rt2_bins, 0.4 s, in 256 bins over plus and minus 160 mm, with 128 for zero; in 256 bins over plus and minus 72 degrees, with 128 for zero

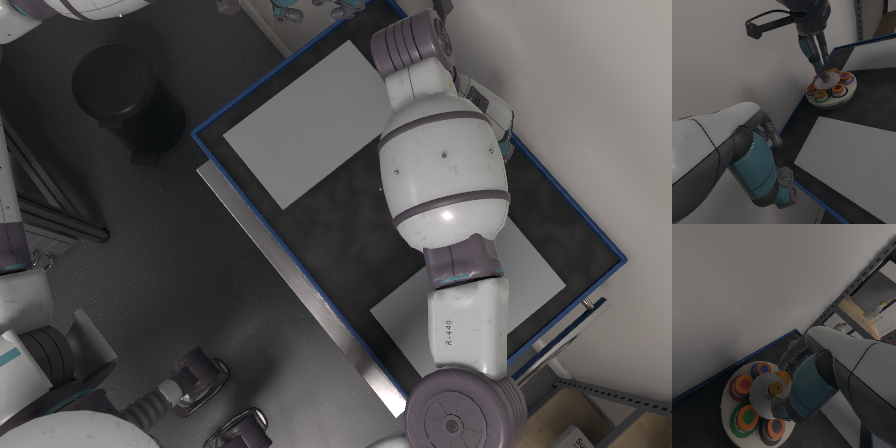R 840 76 130, 1 0 -100, 38 -92 1, 50, tips 21 23 153, 34 93 155, 9 93 154. L 773 376 154, 0 0 -100, -82 58 0, 25, tips 24 -27 133, 25 -90 135, 9 -54 93. Base. Camera 486 -25 1042, 10 13 -99, 77 -63 0

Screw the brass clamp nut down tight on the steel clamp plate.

0 97 109 182 128 128 152 149 128 128 128 128 128 128 128 128 128 128 128 128 128 128 128 202 128 128 128 128 128 128 128 128 128 128 128 128
